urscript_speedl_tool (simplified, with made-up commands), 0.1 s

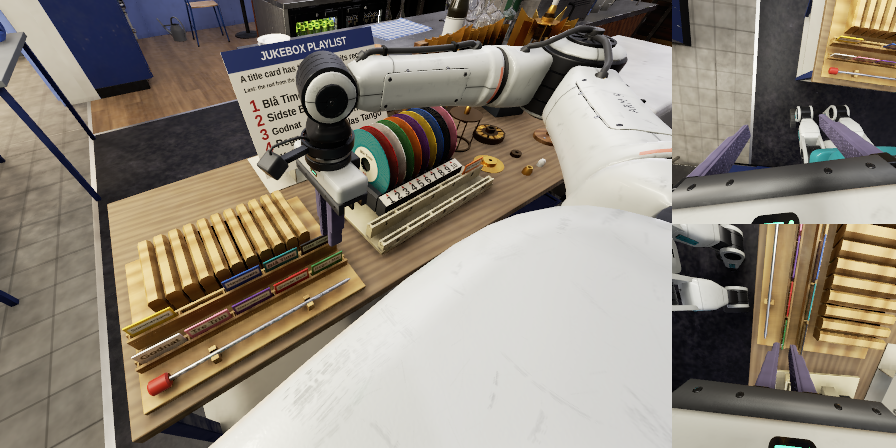R -9 388 319, 1 100 1, -53 0 85, 18. L -343 240 -108, 0 100 0, 68 0 74, 128. Base. Head -41 49. Camera 1302, 0 75 66, 100 0 0

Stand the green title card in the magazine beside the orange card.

right: speedl(in_tool([0.028, 0.000, 0.116, 0.00, 0.00, 0.00]), a=5)
right: rq_move(220)
left: speedl(in_tool([0.000, 0.000, 0.000, 0.00, 0.00, 0.00]), a=5)
left: rq_move(0)
set_base([0.000, 0.000, 0.00])
set_head([0.00, 0.00])
